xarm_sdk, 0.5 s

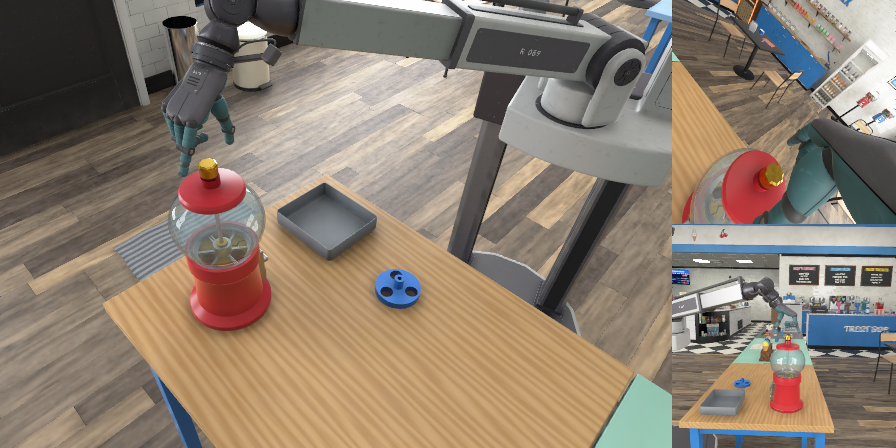R 681 -493 373, 1 0 -100, 100 0 1, 66, tips 15 -10 122, 16 103 119, 6 38 92, -9 31 78, -18 32 70. Base. Camera 1153 -5 835, -65 -34 -68, -49 87 3
arm.set_servo_cartesian([680.9, -492.5, 373.1, 179.5, 0.0, 89.9])
arm.set_gripper_position(599)
arm.move_thumb(14.9, -9.9, 122.0)
arm.move_index(15.9, 103.0, 118.7)
arm.move_middle(5.9, 38.3, 92.4)
arm.move_ring(-8.7, 31.5, 78.2)
arm.move_little(-18.2, 32.0, 69.9)
base.move(0.0, 0.0, 0.0)

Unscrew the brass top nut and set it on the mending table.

arm.set_servo_cartesian([680.7, -492.6, 366.7, 179.9, -0.3, 71.3])
arm.set_gripper_position(445)
arm.move_thumb(15.0, 2.1, 122.1)
arm.move_index(15.4, 91.9, 122.2)
arm.move_middle(6.6, 36.4, 86.7)
arm.move_ring(-8.7, 31.5, 77.0)
arm.move_little(-17.8, 32.0, 70.2)
